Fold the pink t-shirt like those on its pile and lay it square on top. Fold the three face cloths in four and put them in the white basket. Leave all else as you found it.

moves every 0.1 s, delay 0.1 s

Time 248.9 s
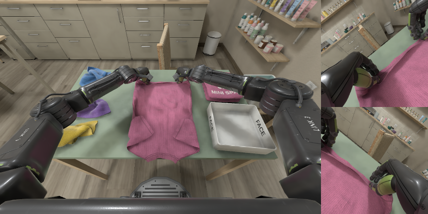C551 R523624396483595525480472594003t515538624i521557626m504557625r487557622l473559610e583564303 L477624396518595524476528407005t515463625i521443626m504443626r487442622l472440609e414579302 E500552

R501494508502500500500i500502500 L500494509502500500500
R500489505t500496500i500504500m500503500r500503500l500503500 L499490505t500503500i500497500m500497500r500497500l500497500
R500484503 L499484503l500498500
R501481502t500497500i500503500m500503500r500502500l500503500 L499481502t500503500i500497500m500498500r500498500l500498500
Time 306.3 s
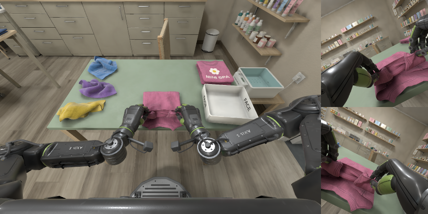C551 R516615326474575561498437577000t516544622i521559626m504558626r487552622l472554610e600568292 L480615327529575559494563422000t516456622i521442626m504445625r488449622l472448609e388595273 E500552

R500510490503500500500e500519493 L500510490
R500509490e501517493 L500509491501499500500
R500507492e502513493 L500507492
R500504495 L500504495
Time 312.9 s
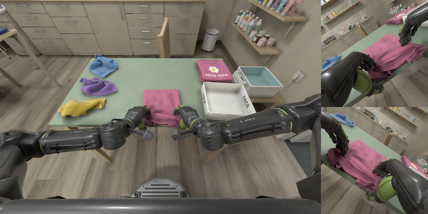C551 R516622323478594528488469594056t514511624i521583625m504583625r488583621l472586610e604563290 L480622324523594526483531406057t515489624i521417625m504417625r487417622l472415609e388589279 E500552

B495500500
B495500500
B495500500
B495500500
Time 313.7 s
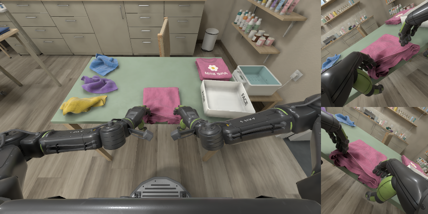C551 R516622323478594527488469594056t514511624i521583625m504583625r488583621l472586610e604563290 L480623324523594526483530406057t515489624i521417625m504417625r487417622l472415609e388589279 E500552

B495500500
B495500500
B495500500
B495500500
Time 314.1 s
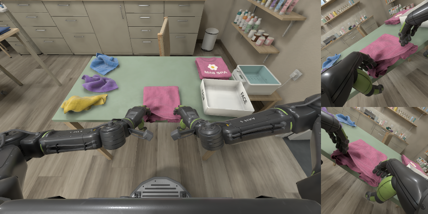C551 R516622323478594527488469594056t514511624i521583625m504583625r488583621l472586610e604563290 L480623324523594526483530406057t515489624i521417625m504417625r487417622l472415609e388589279 E500552

B495500500
B496500500
B496500500
B496500500
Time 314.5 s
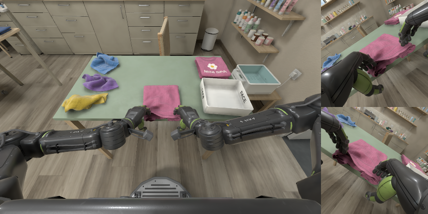C551 R516622323478594528488469594056t514511624i521583625m504583625r488583621l472586610e604563290 L480622324523594526483531406057t515489624i521417625m504417625r487417622l472415609e388589279 E500552

B497500500
B497500500
B497500500
B497500500
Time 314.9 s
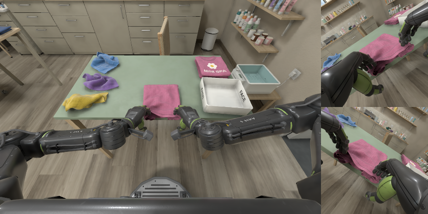C551 R516622323478594527488469594056t514511624i521583625m504583625r488583621l472586610e604563290 L480622324523594526483531406057t515489624i521417625m504417625r487417622l472415609e388589279 E500552

hold
B499500500
B499500500
hold
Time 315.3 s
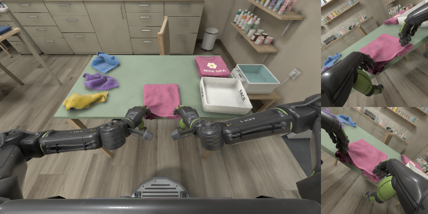C551 R516622323478594528488469594056t514511624i521583625m504583625r488583621l472586610e604563290 L480622324523594526483531406057t515489624i521417625m504417625r487417622l472415609e388589279 E500552

hold
hold
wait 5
R500499499501500500500 L500499499501500500500t500501500
R500498499503500501500t501498500i500501500m500501500r500501500l501501500 L500498499503500499500i500499500m500499500r500499500l500499500
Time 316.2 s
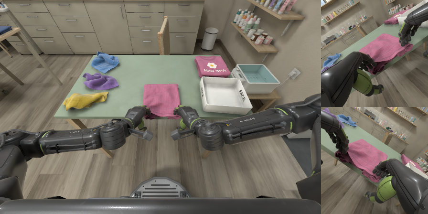C551 R516622323478594528488469594056t514511624i521583625m504583625r488583621l472586610e604563290 L480622324523594526483531406057t515489624i521417625m504417625r487417622l472415609e388589279 E500552

R499498499505500501500 L500497499505500498500
R498498499507499501500i500502500m500502500r500502500l500501500 L500497499507500498500t500502500i500498500m500498500r500498500l500498500
R498498499508499502500t500499500 L500498500508501498500
R498498500508500502500t500498500i500502500m500502500r500502500l500501500 L501498500508501498500t500502500i500498500m500498500r500498500
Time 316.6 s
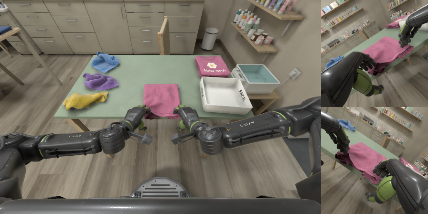C551 R516622324476591535487461591059t515510624i521584625m504584625r488585621l472587610e604565289 L480622324526590534484539409060t515490624i521416625m504416625r487415622l472413609e387590277 E500552

R497498500508500502500 L502499501508500498500l500499500
R497499500509499502500t500498500i500502500l500502499 L502499501509500498500t501502500m500498500r500498500
R497500501509499502500i500501500m500501500r500501500 L502499501509501498500i500499500
R497500501508499502500i500501500m500501500r500501500e497507500 L502499501508501497500i500499500l500499500
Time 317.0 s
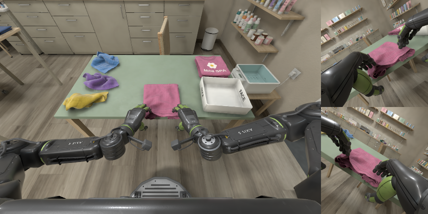C551 R514621324473585546488450586063t515508624i521586625m504586625r488586621l472588609e603570288 L481621325529585545484551415063t515492624i521414625m504414625r487414622l472411609e387593274 E500552

R497500502508499502500t500499500l500501500 L502501502508501497500t500501500
R496501503508498503500t500499500i500501500m500501500r500501500l501499501 L503501503508502498500t500501500i500499500m500499500r500499500
R496503504508498503500m500501500r500501500l501499501 L504502504508502497500
R496503505508498502500t500498500i500502500m500502500r500502500l500501500 L505503505507502497500t500502500i500498500m500499500r500498500l501499500
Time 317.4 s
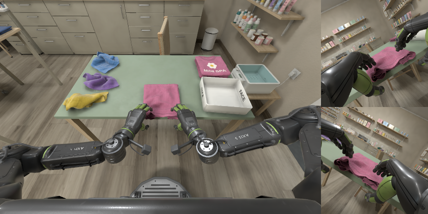C551 R513622326469577555489439579064t515507624i521587625m504587625r487587621l472589609e603573288 L482622327533577554484561422065t515493624i521413625m504413625r487413622l472411609e386595271 E500552

R496503507508497502500i500501500 L505503507507503497500r500499500e503503500
R495503509507497502500t500499500m500501500r500501500 L505503509507503498500t500501500
R496502512504498502500 L504502512505502499500
R497501514e495497505 L504501514
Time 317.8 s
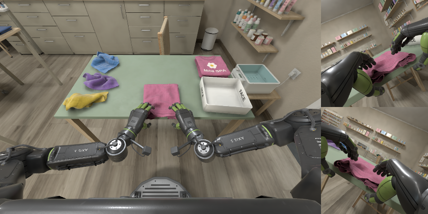C551 R510623330465570562488431571067t515506624i521588625m504588625r487589621l472590609e601577288 L485623331538570560484569429067t515494624i521412625m504412625r487411622l473411609e387597270 E500552

R498500513 L503500513
R499499510 L501499510
R500499505 L500499505
hold
